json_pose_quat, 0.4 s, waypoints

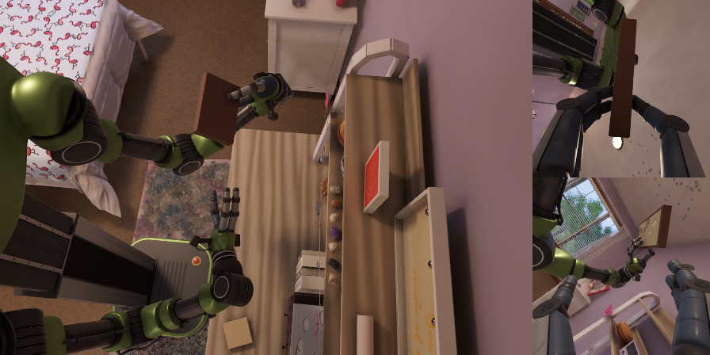R 401 161 605, -10 95 29, 45 -21 87, 126, tips 0 -72 146, 12 71 147, -12 70 147. L 408 357 744, -66 -60 45, 59 -5 81, 16, tips 0 17 144, 12 -16 147, -12 -16 146. Camera 540 -133 1539, -3 35 -94, 100 9 0
{"right": {"position": [0.401, 0.161, 0.605], "rotation": [0.215, -0.097, -0.589, -0.773], "gripper": 0.126, "thumb": [0.000, -0.072, 0.146], "index": [0.012, 0.071, 0.147], "middle": [-0.012, 0.070, 0.147]}, "left": {"position": [0.408, 0.357, 0.744], "rotation": [0.683, 0.515, -0.102, -0.508], "gripper": 0.016, "thumb": [0.000, 0.017, 0.144], "index": [0.012, -0.016, 0.147], "middle": [-0.012, -0.016, 0.146]}}

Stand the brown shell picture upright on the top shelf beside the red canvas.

{"right": {"position": [0.397, 0.120, 0.530], "rotation": [0.092, -0.069, -0.669, -0.734], "index": [0.012, 0.070, 0.147], "middle": [-0.012, 0.071, 0.147]}, "left": {"position": [0.433, 0.355, 0.753], "rotation": [0.720, 0.332, -0.257, -0.553], "gripper": 0.001, "thumb": [0.000, -0.006, 0.134], "index": [0.012, 0.004, 0.138], "middle": [-0.012, 0.004, 0.138]}}
